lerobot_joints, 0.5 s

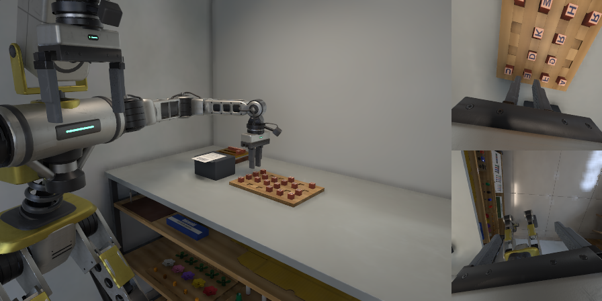R joints 150 36 -107 104 -39 99 -116, 313 -135 336, 0 0 -100, 0 -100 0, 110. L joints 100 95 -99 91 -91 91 -22, 329 558 58, 0 0 -100, -32 -95 0, 25. Torso joints 293. Base. Camera 724 -478 396, -43 87 -25, 89 45 0
{"right_j1.pos": 150.4, "right_j2.pos": 36.4, "right_j3.pos": -107.4, "right_j4.pos": 103.9, "right_j5.pos": -39.4, "right_j6.pos": 99.5, "right_j7.pos": -115.7, "right_grip.pos": 100, "left_j1.pos": 99.9, "left_j2.pos": 95.1, "left_j3.pos": -99.1, "left_j4.pos": 91.5, "left_j5.pos": -90.9, "left_j6.pos": 91.0, "left_j7.pos": -22.1, "left_grip.pos": 22, "t1.pos": 293.0, "forward.pos": 0.0, "left.pos": 0.0, "turn_left.pos": 0.0}

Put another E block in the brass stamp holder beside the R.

{"right_j1.pos": 150.4, "right_j2.pos": 36.4, "right_j3.pos": -107.4, "right_j4.pos": 103.9, "right_j5.pos": -39.4, "right_j6.pos": 99.5, "right_j7.pos": -115.7, "right_grip.pos": 100, "left_j1.pos": 99.1, "left_j2.pos": 95.0, "left_j3.pos": -99.8, "left_j4.pos": 91.4, "left_j5.pos": -90.8, "left_j6.pos": 89.4, "left_j7.pos": -22.1, "left_grip.pos": 22, "t1.pos": 292.9, "forward.pos": 0.0, "left.pos": 0.0, "turn_left.pos": 0.0}
